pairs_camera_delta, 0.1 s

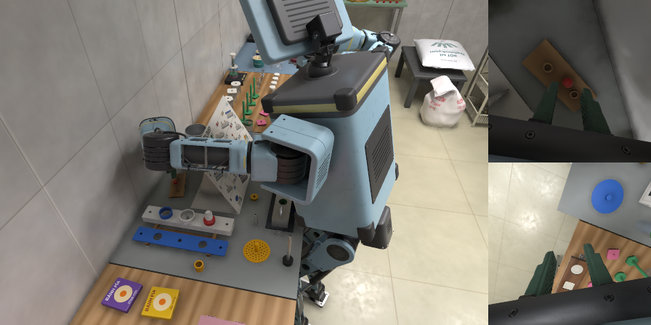R 280 -342 1383, 3 76 65, -93 26 -26, 40. L -292 41 1280, 3 76 65, -64 -48 60, 32. Base. Camera 916, -3 -77 -64

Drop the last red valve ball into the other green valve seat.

R: position x=+0 y=+0 z=+0 | L: position x=+1 y=+4 z=+4 | base forward=+0 left=+0 turn_left=+0.0
